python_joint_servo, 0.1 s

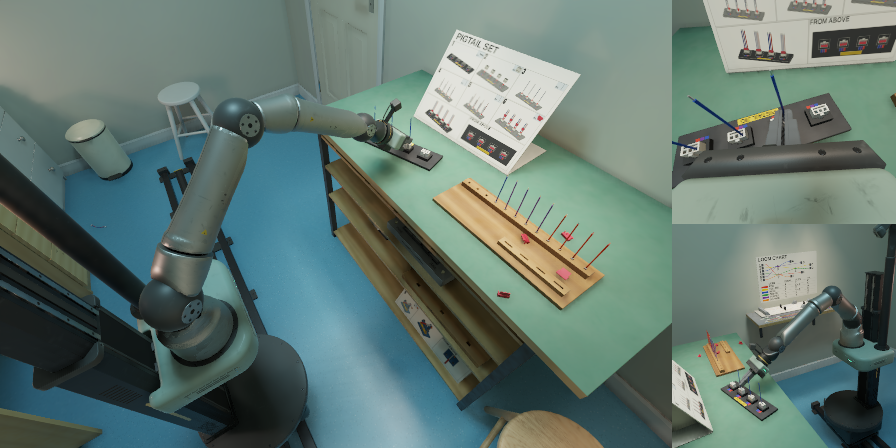R joints -34 50 -24 77 9 3 13, 811 225 62, 82 8 -57, 9 -100 0, 2. Torso joints 377. Base. Camera 224 -435 697, 26 58 -77, 87 -49 -8
arm.servo_j([-0.592, 0.864, -0.421, 1.339, 0.158, 0.050, 0.220])
arm.gripper.move(0.002)
torso.move(0.377)
base.move(0.000, 0.000, 0.000)

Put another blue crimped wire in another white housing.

arm.servo_j([-0.592, 0.868, -0.421, 1.340, 0.159, 0.045, 0.221])
arm.gripper.move(0.000)
